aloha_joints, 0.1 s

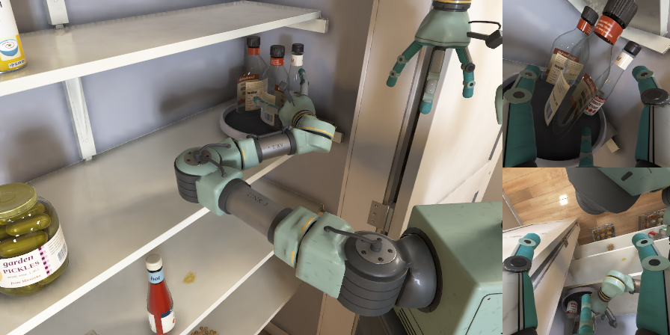R joints 149 4 -93 72 -85 138 113, 313 32 262, 0 0 -100, 0 100 0, 142, tips 0 -82 147, 71 41 147, -71 41 147. L joints 95 49 -85 123 37 -96 -96, 644 237 127, 100 10 0, 5 -49 87, 142, tips 0 82 147, 71 -40 147, -72 -41 147. Torso joints 470. Camera -354 451 509, 85 -10 -51, -11 -99 2
[1.655, 0.850, -1.490, 2.148, 0.643, -1.683, -1.669, 1.00, 0.000, 0.082, 0.147, 0.071, -0.040, 0.147, -0.072, -0.041, 0.147, 2.608, 0.077, -1.616, 1.254, -1.487, 2.411, 1.976, 1.00, 0.000, -0.082, 0.147, 0.071, 0.041, 0.147, -0.071, 0.041, 0.147, 0.470]

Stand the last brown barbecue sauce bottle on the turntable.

[1.672, 0.966, -1.463, 2.346, 0.693, -1.681, -1.682, 1.00, 0.000, 0.083, 0.147, 0.071, -0.040, 0.147, -0.071, -0.041, 0.147, 2.608, 0.076, -1.617, 1.253, -1.487, 2.411, 1.976, 1.00, 0.000, -0.082, 0.147, 0.071, 0.041, 0.147, -0.071, 0.041, 0.147, 0.470]
